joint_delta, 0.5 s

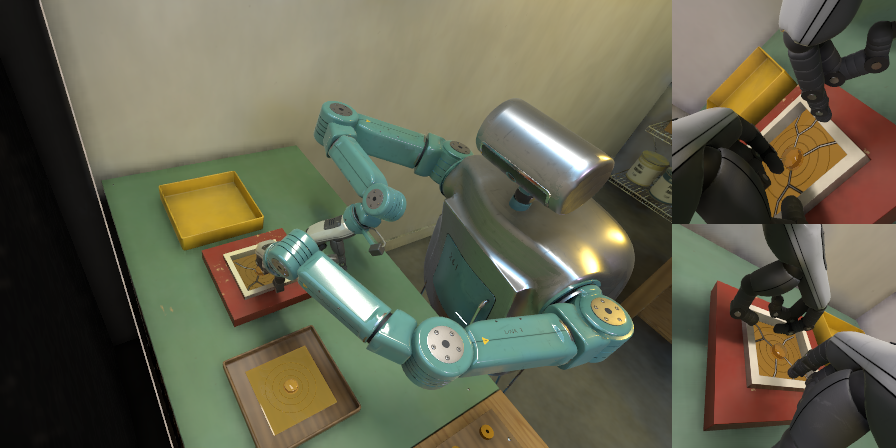R joints 114 32 -91 129 -114 108 -61, 480 -130 77, 0 -1 -100, 89 -45 1, 72, tips 15 -12 123, 15 105 124, 6 44 75. L joints 102 -1 -80 58 96 -62 -24, 592 -119 59, 0 0 -100, -19 98 0, 15, tips 17 -26 106, 17 -68 107, 6 -43 74. Torso joints 163. Base. Camera 764 431 782, -35 -64 -68, -93 34 16

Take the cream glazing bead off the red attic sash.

R525470469484515473528499t500500500i500500501m500500500 L490508493515492512507501t500500500i499500500m500500500 T499
